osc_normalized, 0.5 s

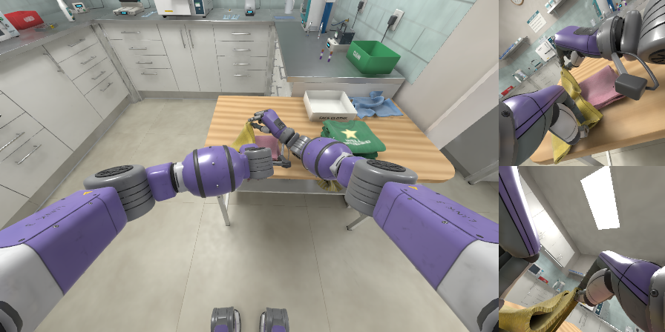R 701 -10 907, 59 70 -41, 26 32 91, 0, tips 15 38 125, 16 53 126, 6 45 63, -10 43 56. L 558 -11 816, 16 3 -99, -96 -21 -17, 0, tips 16 -39 122, 16 -57 123, 7 -44 69, -10 -40 61. Base. Head 0 52. Camera 161 0 1310, 62 0 -78, 0 -100 0

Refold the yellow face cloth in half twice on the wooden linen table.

[0.000, 0.000, 0.000, 0.000, 0.000, 0.000, 1.00, 0.000, 0.000, 0.000, 0.000, 0.000, 0.000, 0.000, 0.000, 0.000, 0.000, 0.000, 0.000, -0.032, -0.005, -0.012, 0.000, 0.000, 0.000, 0.99, 0.000, -0.010, -0.001, 0.006, 0.007, 0.002, 0.001, -0.002, -0.034, 0.000, -0.012, -0.027, 0.000, 0.000, 0.000, 0.000, 0.000]
